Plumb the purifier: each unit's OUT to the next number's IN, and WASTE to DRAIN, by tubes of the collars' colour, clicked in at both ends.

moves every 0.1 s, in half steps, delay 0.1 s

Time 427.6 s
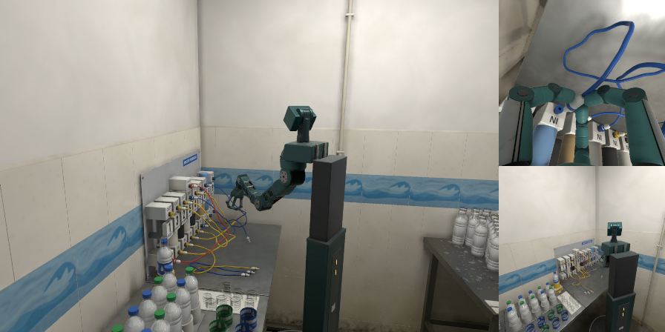C512 R466690760474597497501497400012t500481637i510506635m490506636e515650691

R397556476532502492500
R422536478527498498500
R457516489
R484504496506498502500t500518489i484491487m515491485
Rt500516491i487492489m513492487
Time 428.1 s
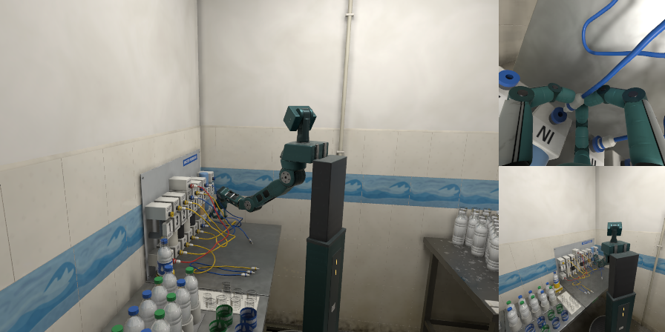C512 R448701757481597516501517401012t500481637i510506635m490506636e506649684

hold
hold
hold
R498500499
R496500500
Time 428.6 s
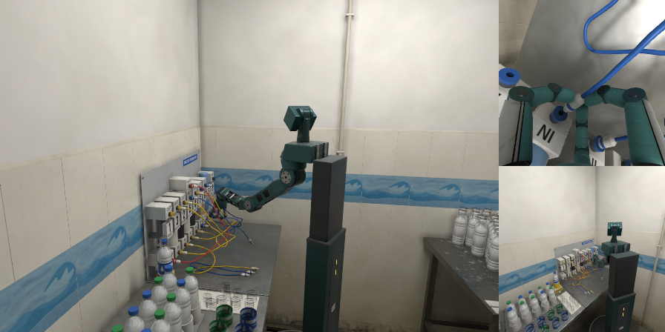C512 R448700757480597516501517401012t500481637i510506635m490506636e506650684

R488498502500502500500
R484498502
R484498502
R487498501
R488498502
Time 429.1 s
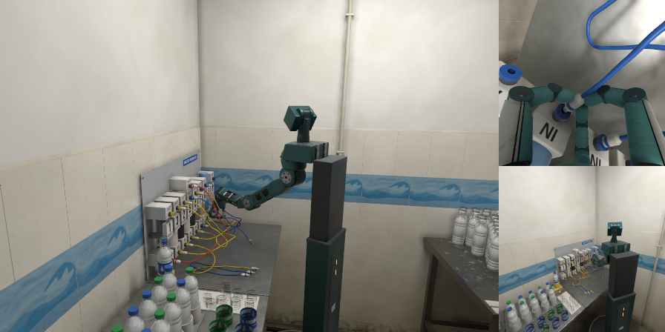C512 R445700757480597517500517401012t500481637i510506635m490506636e504646685

R488498502
R484494502t500518489i484491487m515491485
R484494502t500520488i483490485m517490483
R486494503t500521486i481489482m519489480
hold
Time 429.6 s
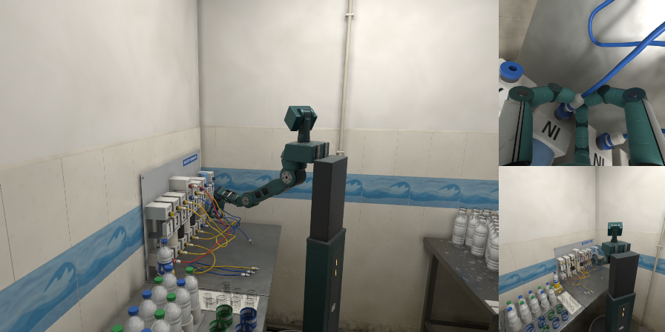C512 R444700757481597516500516401012t500481637i510506635m490506636e502644686

hold
R488494502
hold
R490494502
R488494504
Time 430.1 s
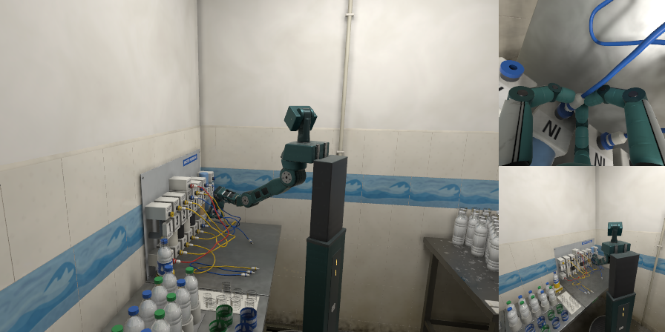C512 R443700758481597516500516401012t500481637i510506635m490506636e502643686

R481492503
R476490505
R472488506
R466488508
R462486508
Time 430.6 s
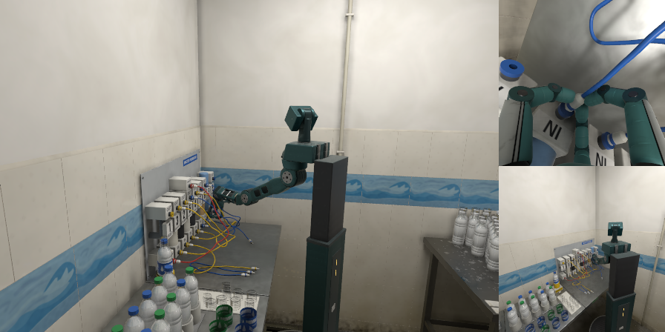C512 R443700758482597516500516401011t500481636i510506635m490506636e500639687

R462484508
R467486506
hold
hold
R477490503
